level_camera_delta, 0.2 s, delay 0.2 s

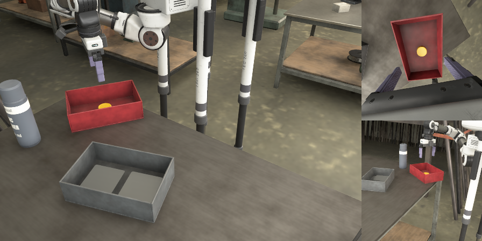R -282 471 943, 0 100 1, -41 -1 91, 110. Camera 643, -1 58 81, 100 1 0

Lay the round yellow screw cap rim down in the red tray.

R500499500500500500500
